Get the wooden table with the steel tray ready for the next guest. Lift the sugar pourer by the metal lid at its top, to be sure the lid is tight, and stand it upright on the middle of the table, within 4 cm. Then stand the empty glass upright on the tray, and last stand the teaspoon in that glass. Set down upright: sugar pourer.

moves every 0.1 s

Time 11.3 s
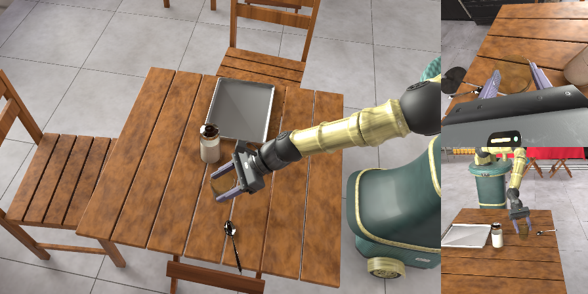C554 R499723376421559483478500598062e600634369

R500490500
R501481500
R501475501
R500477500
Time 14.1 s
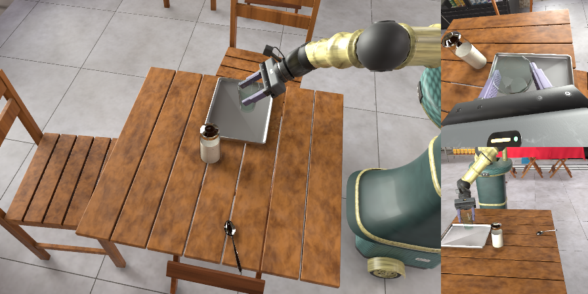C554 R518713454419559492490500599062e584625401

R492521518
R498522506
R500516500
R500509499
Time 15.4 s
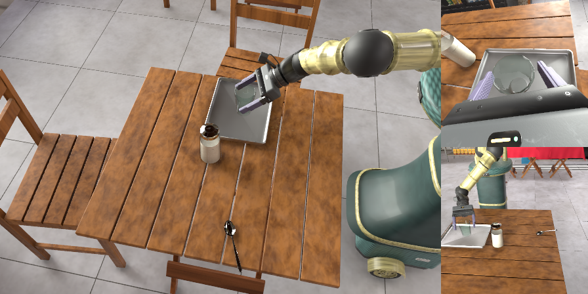C554 R517722456419558492490500600092e580634406

R509492501e502495496
R519485501e504489493
R531478500
R536474493500501500497
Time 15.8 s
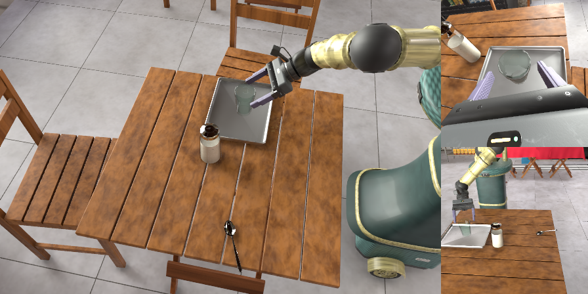C554 R527715457419558493491500600091e582628404

R532476478500502500500
R525483464500503500500e520477462
R516490455500504500500e524484455
R508494455500505500495e526487457
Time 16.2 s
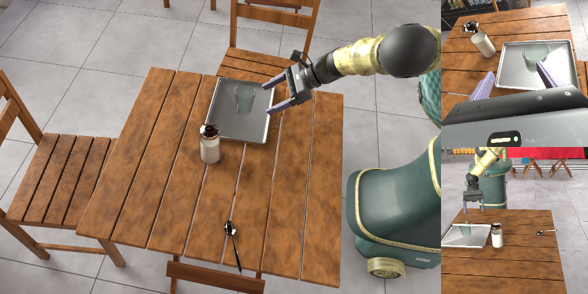C554 R536708440419558497496500600084e590619390

R505497460500504500500e524490463
R505498466500503500500e525503459
R505498467500503500497e534528440
R504496463501503500500e547545429
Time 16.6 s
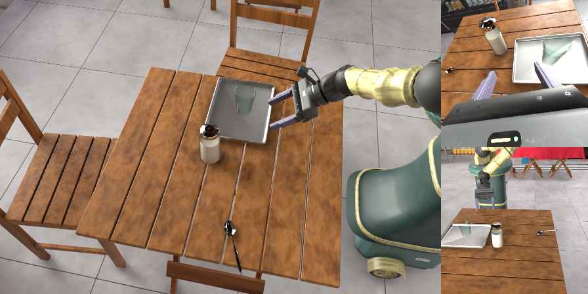C554 R538708425419559501501500600081e602621370

R503495459501503501500e553542436
R502496456500504501500e554531450
R501497452500504501495e553518461
R500499449500504501500e549507470
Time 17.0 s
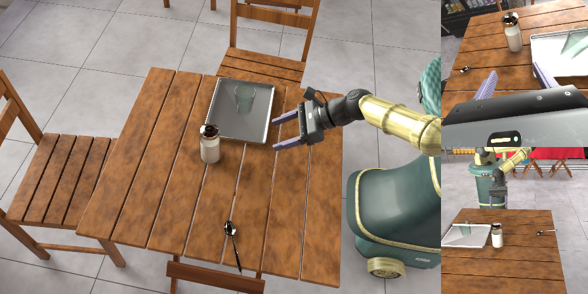C554 R539706405419559505506500600076e625635347

R498499450500505501497e546509476
R496501450500505501500e543516480
R494502449500505501497e538516484
R492502450500504501500e529511489
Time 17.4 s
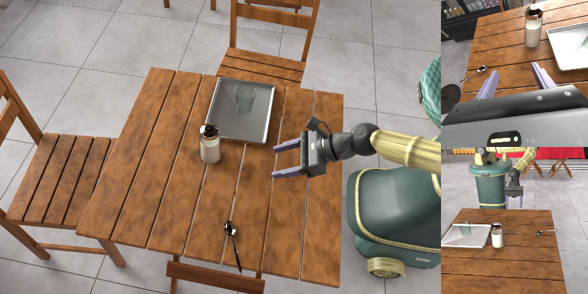C554 R537707383419558511514500599070e643640338

R490504451500504501497e518505494
R488506451500504500500e505496499
R486507452500505500500e495486503
R485507453500504501500
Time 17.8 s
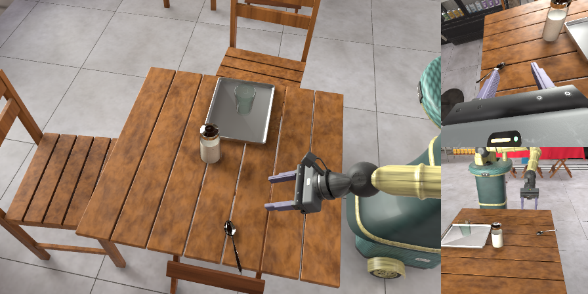C554 R531710361420557517520500598067e647638338

R484507453501504501494
R484507452500504501500
R483507453500504501500
R483513456500504501500
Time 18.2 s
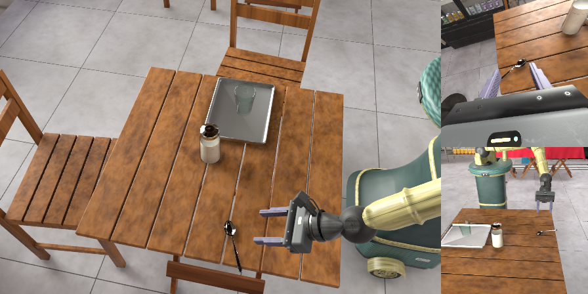C554 R525713343420556522526499597061e634632343

R482518460500504500500
R485520474500502500500
R489518489500500500497
R494512497499499500497
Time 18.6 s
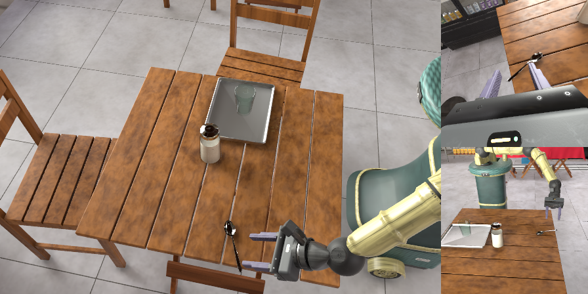C554 R518721332421556525530499595058e622643348

hold
hold
hold
hold
hold
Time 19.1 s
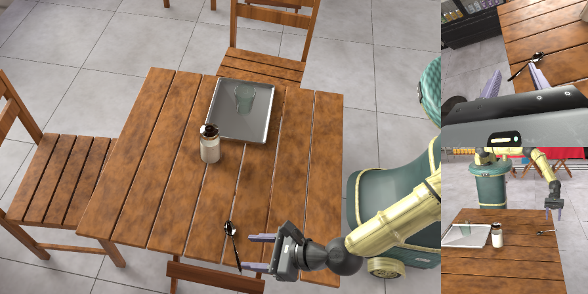C554 R518721331421556524529500596058e622644348

R498505501
R494512502500500500497
R490521504
R488526504
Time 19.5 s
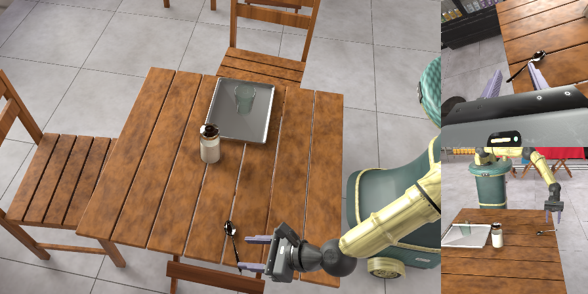C554 R516726332421556524529500596055e619649350

R490525504
R494519503500500501493
R503511504
R512504507500500500494
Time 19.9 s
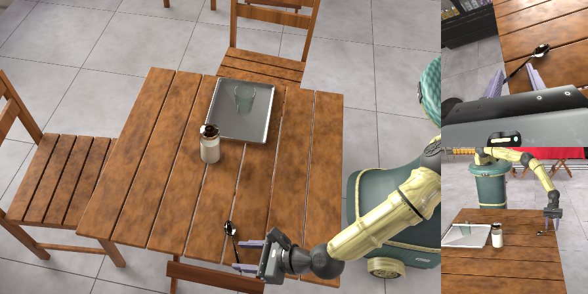C554 R513735334421556525530500596048e616658352

R517500509
R518500512500500500493
R516499514
R515499515500500500494
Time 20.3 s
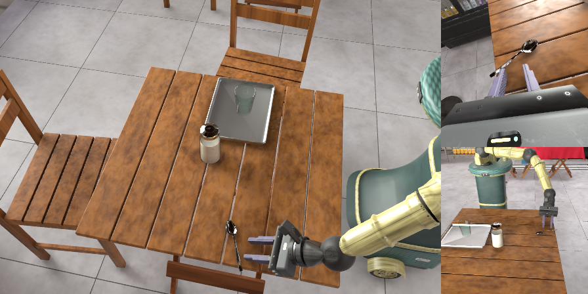C554 R521735339421556524529500596035e624653347

R513499516
R511500517500500500497
R508500514
R505500510
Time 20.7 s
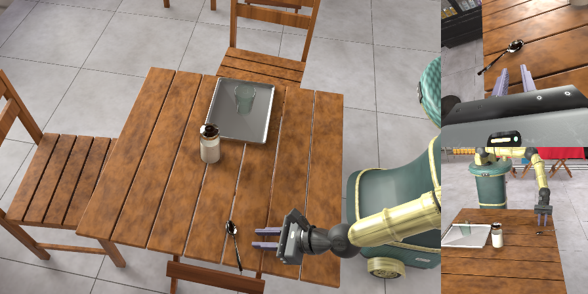C554 R525735346420556524529500596026e631651343

hold
R500499502
hold
R500500500500500500474
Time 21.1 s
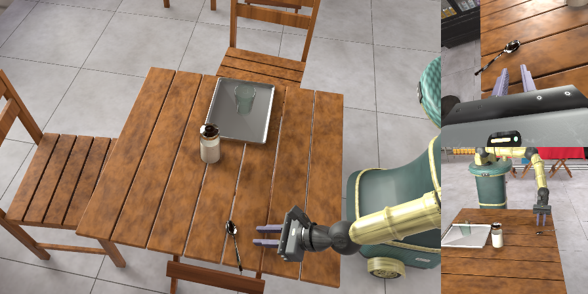C554 R526735347421556524529500596026e632651343

hold
hold
hold
R501498500
R501494500
